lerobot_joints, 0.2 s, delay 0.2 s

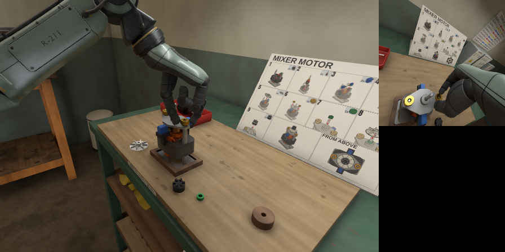R joints -12 16 106 -16 -89 22, 648 81 158, -1 0 -100, 97 -25 -1, 10, tips 19 36 149, 21 76 150, 8 54 76, -14 52 67. Torso joints 726. Camera 524 -346 350, 27 86 -43, 96 -29 2
{"j1.pos": -11.8, "j2.pos": 15.6, "j3.pos": 106.5, "j4.pos": -15.5, "j5.pos": -88.6, "j6.pos": 21.8, "grip.pos": 8, "thumb_x.pos": 19.5, "thumb_y.pos": 36.0, "thumb_z.pos": 148.6, "index_x.pos": 21.2, "index_y.pos": 75.7, "index_z.pos": 150.1, "middle_x.pos": 8.1, "middle_y.pos": 53.8, "middle_z.pos": 76.1, "ring_x.pos": -14.2, "ring_y.pos": 51.9, "ring_z.pos": 67.4, "t1.pos": 725.6}

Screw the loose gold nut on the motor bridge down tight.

{"j1.pos": -2.5, "j2.pos": 16.2, "j3.pos": 105.4, "j4.pos": 10.6, "j5.pos": -86.1, "j6.pos": -14.7, "grip.pos": 11, "thumb_x.pos": 19.4, "thumb_y.pos": 33.4, "thumb_z.pos": 148.4, "index_x.pos": 20.2, "index_y.pos": 78.5, "index_z.pos": 150.3, "middle_x.pos": 8.1, "middle_y.pos": 51.8, "middle_z.pos": 85.0, "ring_x.pos": -14.2, "ring_y.pos": 50.6, "ring_z.pos": 74.0, "t1.pos": 725.6}
